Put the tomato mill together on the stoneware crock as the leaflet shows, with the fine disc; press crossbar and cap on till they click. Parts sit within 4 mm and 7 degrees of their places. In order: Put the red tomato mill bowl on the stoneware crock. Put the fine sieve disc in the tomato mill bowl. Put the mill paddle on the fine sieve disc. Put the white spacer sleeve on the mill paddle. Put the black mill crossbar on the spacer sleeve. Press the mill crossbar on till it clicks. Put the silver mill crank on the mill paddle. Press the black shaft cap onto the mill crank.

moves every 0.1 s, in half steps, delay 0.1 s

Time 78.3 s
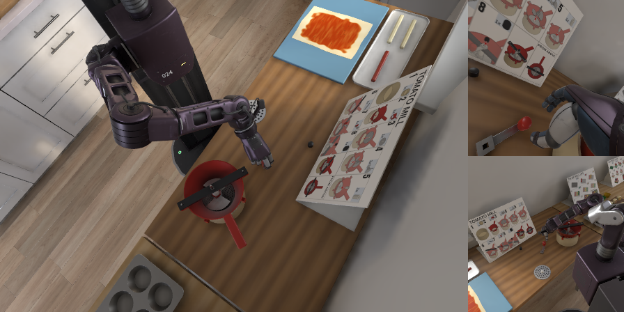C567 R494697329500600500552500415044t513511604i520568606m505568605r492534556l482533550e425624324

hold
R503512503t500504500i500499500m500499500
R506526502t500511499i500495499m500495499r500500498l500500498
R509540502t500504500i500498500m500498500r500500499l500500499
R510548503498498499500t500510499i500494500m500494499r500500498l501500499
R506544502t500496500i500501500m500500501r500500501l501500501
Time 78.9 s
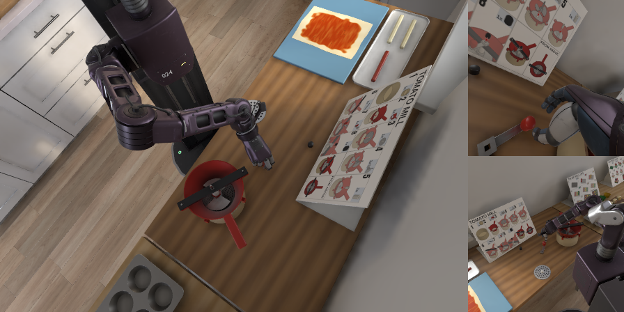C567 R495702329500600500552500415034t513518604i520565605m505565605r492534554l482533549e427628324

R502534504t500495501i500501500
R499524504
R500518503t500504500i500495500m500494499
R499510502t500505500i500495500m500494500
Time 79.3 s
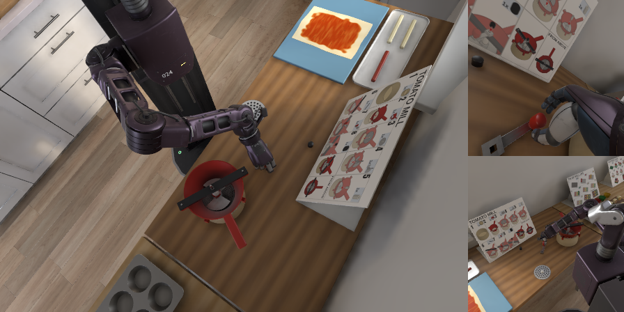C567 R496710329500600500553500415037t513514605i520565605m505565606r492534555l483533550e428634324

R499504502t500505500i500495500m500494500
Rt500504500i500495500m500495500
R500500503t500504500i500495500m500494500
Rt499504500i500495500m500495500
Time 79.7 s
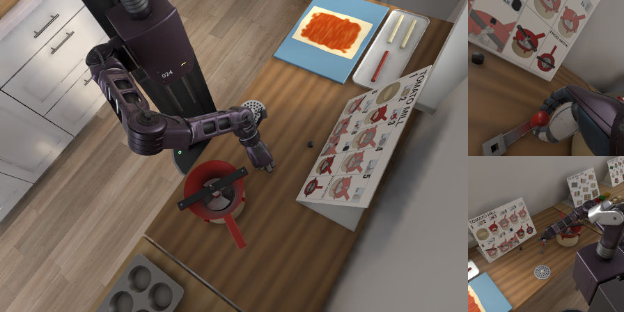C567 R495712329500600500553500415025t513520605i520558605m505557605r492534555l483533550e428635324

Rt499505500i500495500m500495500
Rt500501500i500499500m500499500
Rt501509498i500496499m500495498r500500499l500500499
Rt502517494i499493497m500492496r500500497l500500498
Rt502522492i499490496m500490495
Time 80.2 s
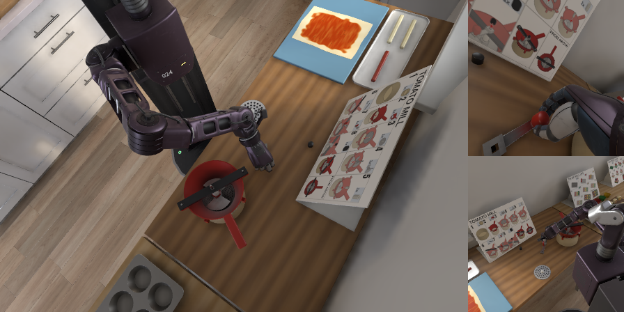C567 R496712329500600500553500415019t513522605i520555606m505553606r492534555l482533550e429635324

Rt502520493l500500498
R502488501t502521493i498489497m499489495r500500498l500500498
R500470503r500500498
R499444502r500500498l501500498
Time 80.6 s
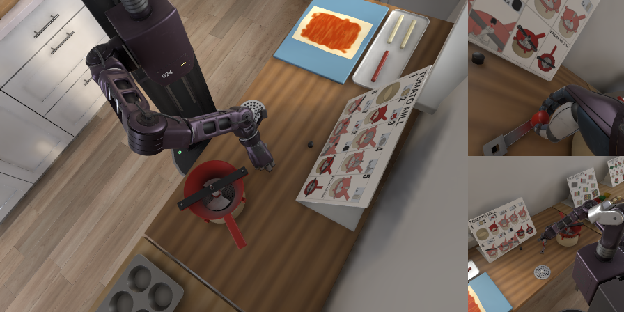C567 R496711329500600500553500415017t513524604i520554605m505553605r492534552l482533547e429635324

R500416503e485442503
R498398499r500500498l500500498e478430505
R494388495500496500500e469432503
R486390483499488502500e453436497
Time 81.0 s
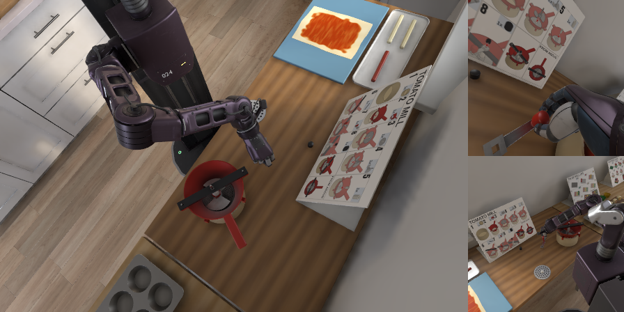C567 R495693329500600499553499415017t513524604i520554605m505552605r492534550l482533545e423621325

R477394468497480503500m500490496r500501498l500501499e438442493
R467406455495472503500e425454487
R459418446493466502500
R455430442493464502500
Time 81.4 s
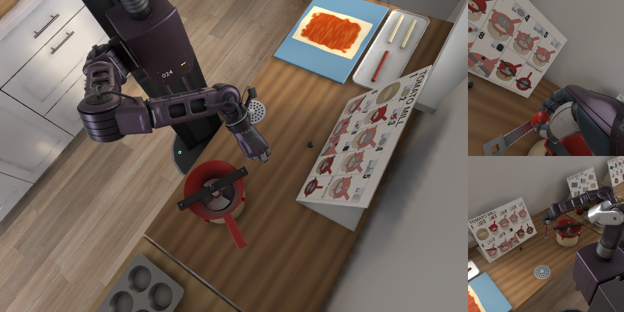C567 R490672321499600497566498425017t513524604i520554605m505552605r492534548l482534544e408611322

R454444439495462503500
R454458439492462504500r499501499l500501499
R454470439492462504500
R454480439492462504500
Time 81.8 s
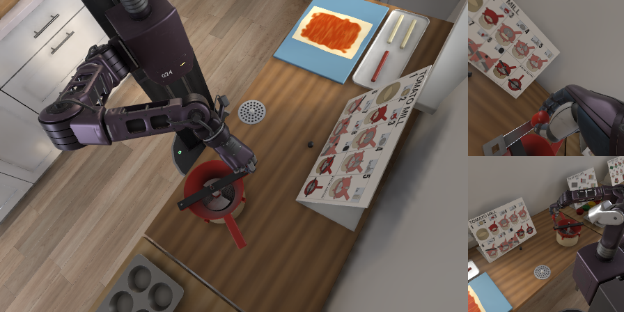C567 R482662310499600492582496443017t513524604i520554605m505552605r492535547l482535543e396611319

R456492440492462504500e445522488
R461504444493466502500
R466516454495470503500
R476524470496480502500
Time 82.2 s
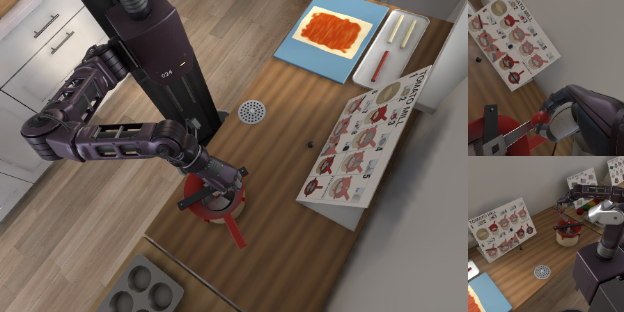C567 R472660296500599487594496466017t513524604i520554605m505552605r491535547l482535543e384616316

R490528487
R500520500499498502500
R502510504
hold
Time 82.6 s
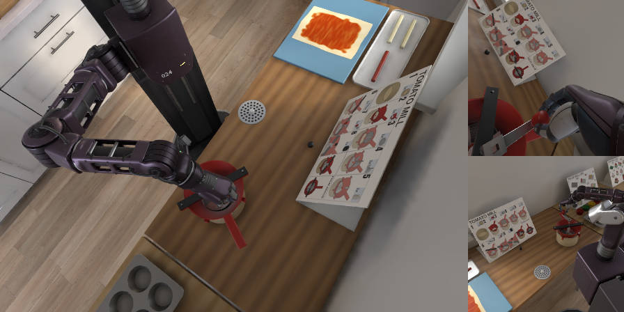C567 R469665292500599485597496475017t513524604i520554605m505552605r491535547l482535543e381621315

hold
hold
hold
R497502503500500497500
R496506502501500496500
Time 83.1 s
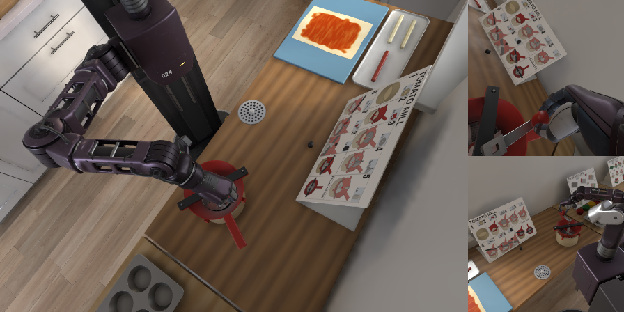C567 R469666292500599485597496475017t513524604i520554605m505552605r491535547l482535543e381621315

R497508503501500496500
R500508503
R500508503
R500508503
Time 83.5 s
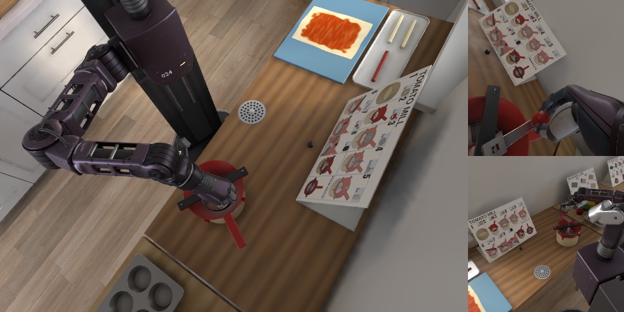C567 R469668292502599486597494475017t513524604i520554605m505552605r491535547l482535543e379622314

R501508506
R501508506
R502508504501500498500
R502510501506500499500
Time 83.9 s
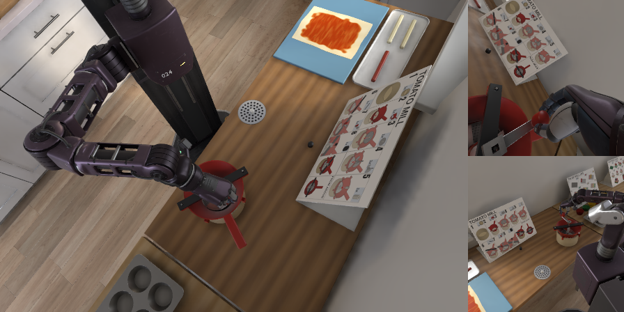C567 R469670292502599486597494475017t513524604i520554605m505552605r491535547l482535543e379623314

R500512497513500500500
R499514492518500500500
R499516492518500500500
R501514496513500500500
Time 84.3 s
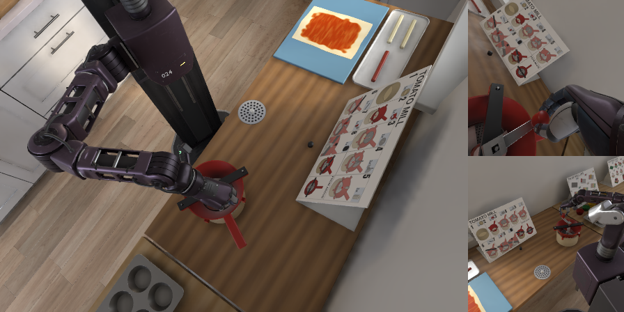C567 R469673291503600496597496474017t513524604i520554605m505552605r491535547l482535543e380627313

R501512498507500501500
R502508501
R500504503
R500502503
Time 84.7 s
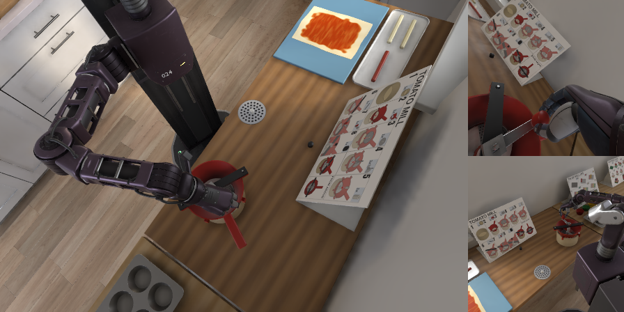C567 R469675290503600501597498474017t513524604i520554605m505552605r491535547l482535543e381629313

hold
hold
Ri498488496r500501500
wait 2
Rt501511497i499494498m500495498
Rt500501500i501500500m500499500r500499500
Rt500498500i500502500m500502500
Rt500496500i500504500m500504500
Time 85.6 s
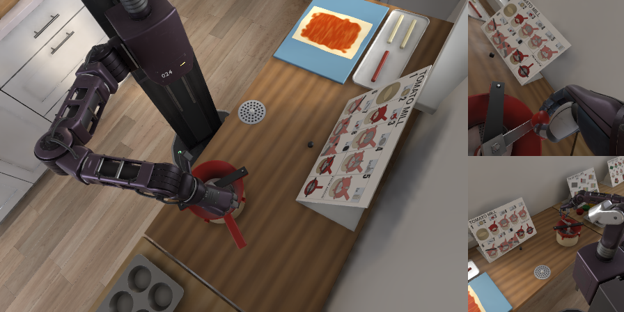C567 R469676290503600501597498474018t513523605i520555605m505553606r491536547l482535543e381629313

Rt500492500i499508500m500510500r500500501l500500501
Rt500494500i500507500m500510499r500499505l501497503
Rt500497500i500503500m500506500r500499504l500499503
Rm500501500l501499505
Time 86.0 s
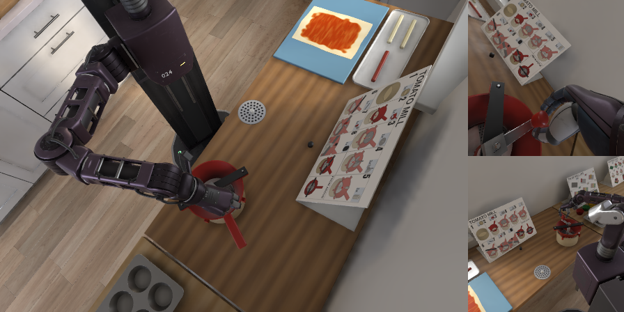C567 R469676290503600501597498474034t513516605i520563606m505563605r492534550l482533545e381629313

Rr500500502
Rl501499503
Rr500500502
Rr500500502l500500501
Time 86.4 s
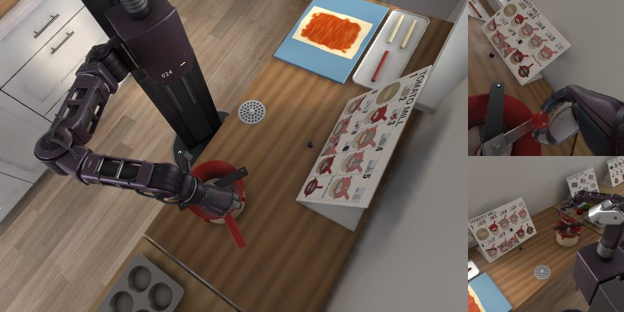C567 R469676290503600501597498474034t513516605i520563606m505563605r492534553l482533549e381629313

Rl500500501
R502496504r500500502
R503482505500502500500e502482504
R510468513501504498500t500498500i500502500m500502500e507480504
R534472534508508496500e523480503
R564488555514514493500
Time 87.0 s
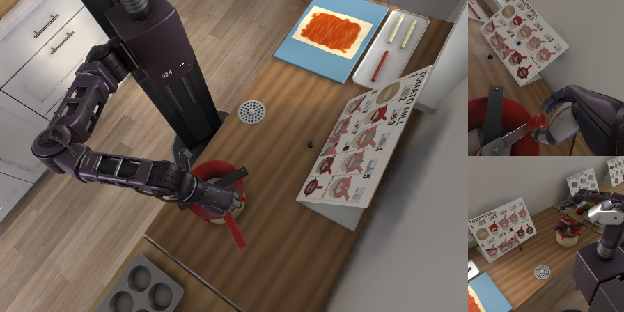C567 R470673291503600501596497473035t513516605i520563606m505563605r492534555l482533550e381626313

R582502567516518493500
R586512571516520493500
R585520573518520491500e569496508
R581526572516520490500e568494512
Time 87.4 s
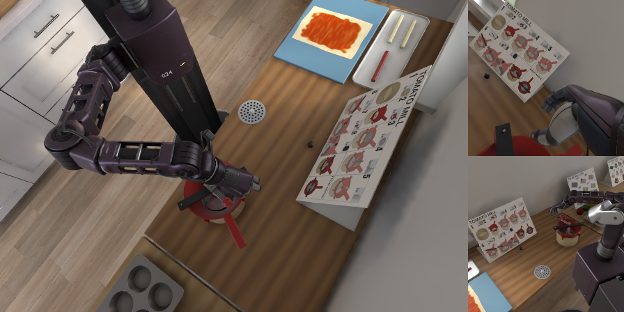C567 R485672303508599511592497461038t513514605i520564606m505565605r492534555l482533550e393624314

R579532571516520490500
R579538568516520490500
R579546568518518491500
R576550565515518491500
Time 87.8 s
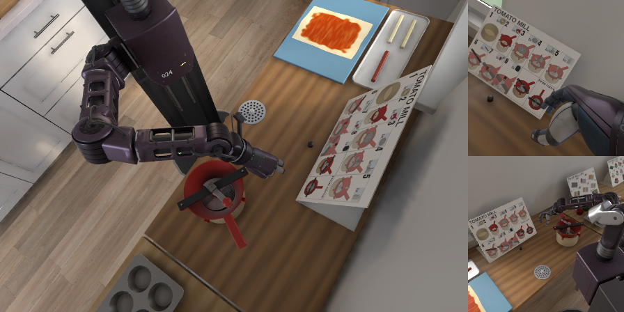C567 R504680320518596522585497447038t513514605i520564606m505565605r492534555l482533550e412626318

R574556564515518491500e572538523
R570558563515518491500e569544526
R564556558514516493500e561550527
R557554550512514492500e557550529
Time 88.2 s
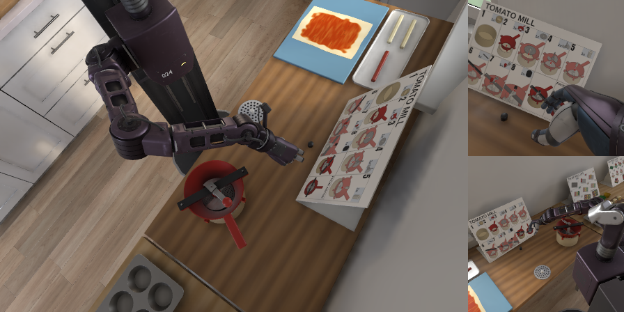C567 R517691331525592530578499438038t513514605i520564606m505565605r492534555l482533550e423633322

R545552540508512494500e544548526
R533548530507510495500
R517540517
R505532507
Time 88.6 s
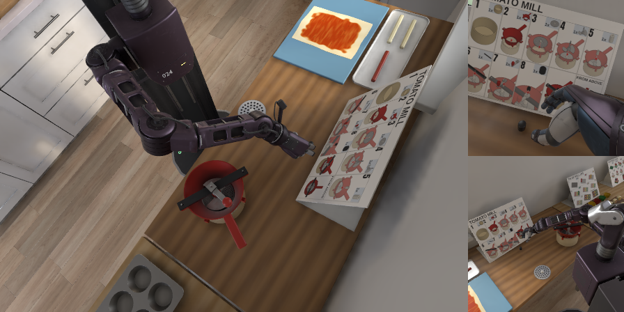C567 R528702340532588534572501431038t513514605i520564606m505565605r492534555l482533550e434645328

R499518502
hold
hold
hold
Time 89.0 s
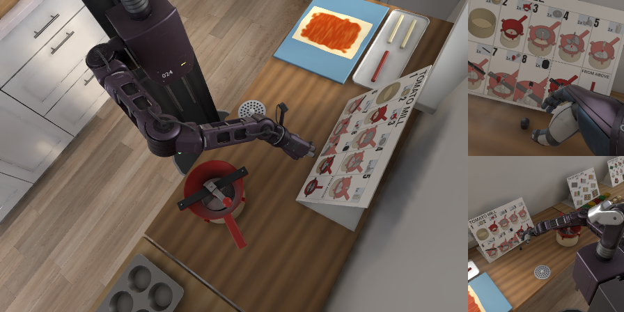C567 R528706340532588534572500431038t513514605i520564606m505565605r492534555l482533550e434647328

hold
R508510506t500504500i500498500m500498500
R515520513t500510499i500495500m500495499r500500499l500500499
R522532521t500505499i500497499m500498499r500500499l500500499
R523538522t500499500i500499500m500499500r500500501l501500500e518546522
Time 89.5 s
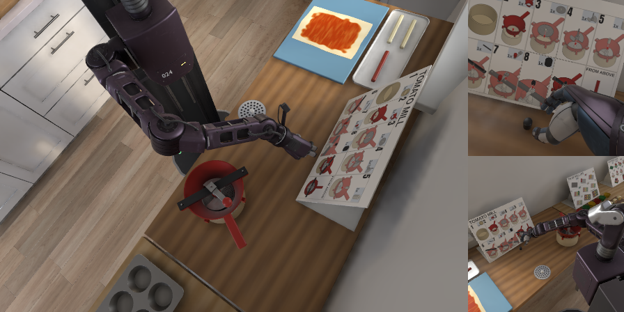C567 R530709342532588534572500431029t513520604i520561605m505562605r492534555l482533550e436648329

R518536520i500501500r500500501l500500501e515554520
R511530515e506548515
R507520511e504536511
R505514507t500505500i500495500m500495500e501528508
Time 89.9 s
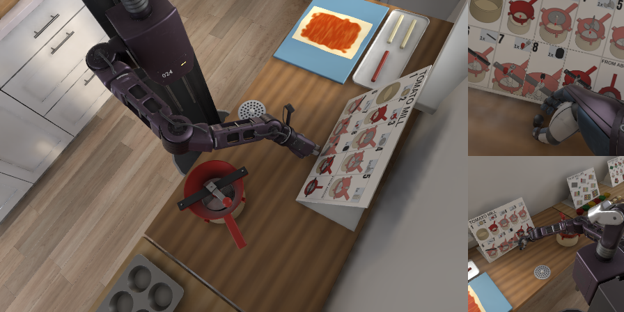C567 R534716345532588534572501431032t513517604i520562605m505562605r492534556l482533550e439659334

R503508505e502522507
R502504504t500505500i500495500m500495500e499514504
R500502503t500504500i500495500m500495500
Rt500504500i500495500m500495500
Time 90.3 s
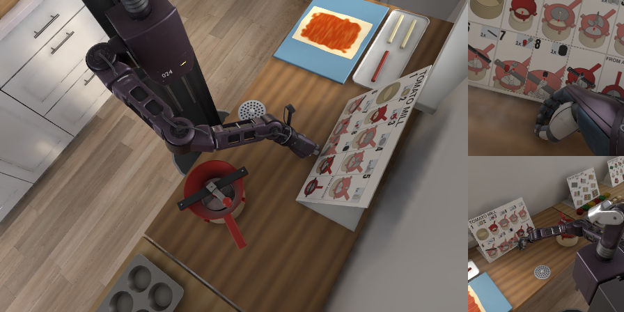C567 R535717346532588534572500431021t513522604i520556605m505557605r492534556l482533550e439662335

Rt500504500i500495500m500495500
Rt500504500i500495500m500495500
Rt500499500i500499500m500495500
Rm500495500
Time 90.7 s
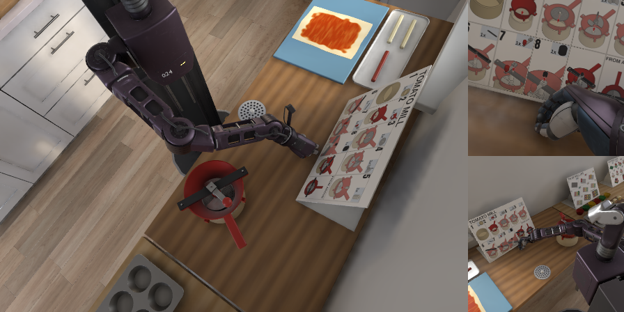C567 R535717346532588534572500431014t513525605i520552606m505552605r492534556l482533550e439662335

Rt500506499i499496499m500499500
Rt501515496i499493498m500497498r500500498l500500498
Rt502520494i499490497m500495497l501500498
R496492499t502520493m500493496r500500497
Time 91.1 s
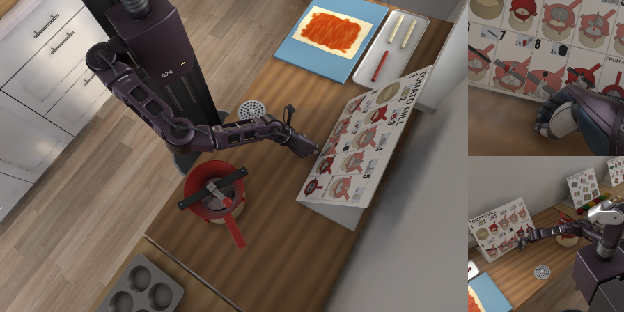C567 R535717346532588534572500431012t513526605i520551606m505551605r492534555l482533549e439662335

R490476497i498490496m499492496l501501498e486500486
R475456487500502500500t501515495i498491497m499492497r500500498l501500498e470494470
R451440475499504502500t502512496i498492497m499493497r500500498l500500498
R431430464499504502500t502513496r500500498l500500498
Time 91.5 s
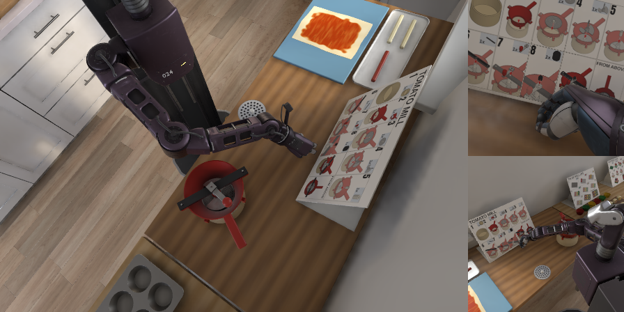C567 R529710343532589533571500429011t512527604i521550606m505551605r492534552l483533547e433660329

R422428459499504502500t503515495i498491497m500492497r500500498l500500498
R419430457499504502500t503518494m500492496r500500498e425450449
R419430459499504502500i498490497m500491496r500500498l500501498
R418432458497504503500r500501498
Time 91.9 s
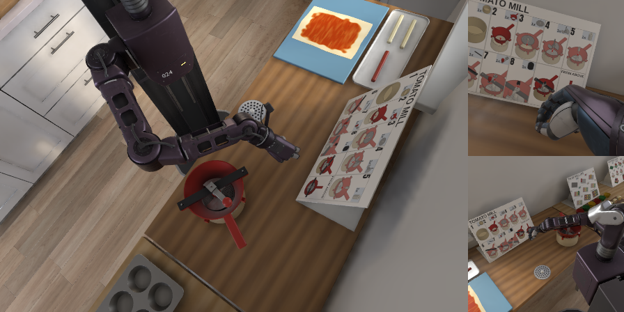C567 R515697334533589531569499427011t513527604i521550606m505551605r492534549l482533545e421654320

R416434457499504504500
R415436456499506504500
R412440453
R410444452499504502500r500501499l500501499e405460486
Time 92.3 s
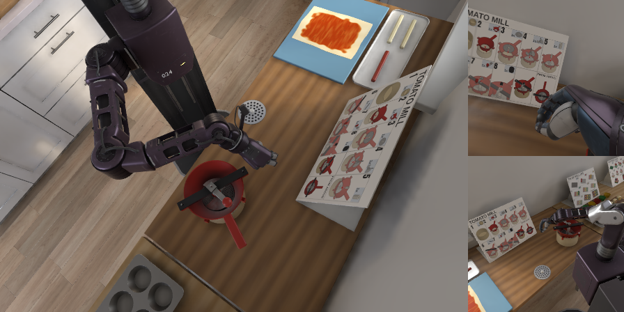C567 R495682324533590528566500425011t512527604i521550606m505551605r492534548l482534543e399643312

R409450451499506504500e407462493
R407454452499506504500e409468500
R407458452499506504500e402478505
R406464451497506503500e407482512
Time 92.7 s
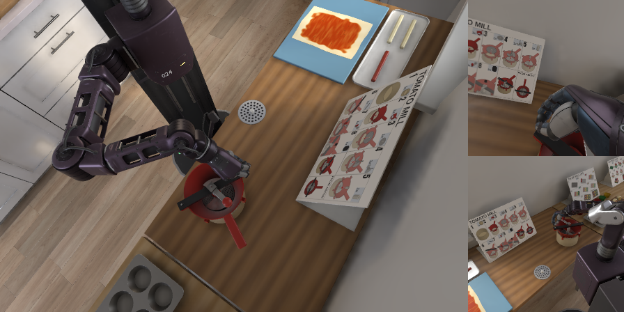C567 R476673313532591526562500422011t512527604i521550606m505551605r492535547l482535543e380637312

R410468452497506503500
R421478458
R434490467500504503500
R457506477t504516495i498491497m499492497r499501500
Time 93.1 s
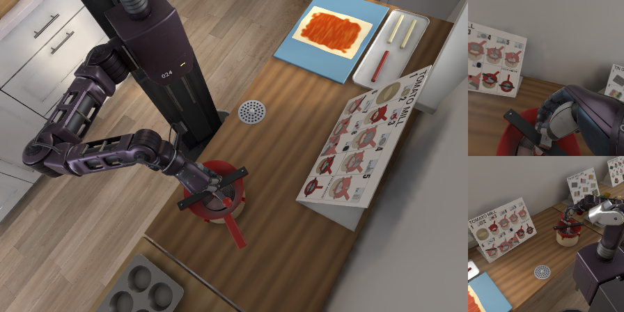C567 R461668304532592524560500420011t512527604i521550606m505551605r492535547l482535543e366636314

R480520489t503513496i498492497m499493497
R496522499t503513496
R502514501m500494497
hold
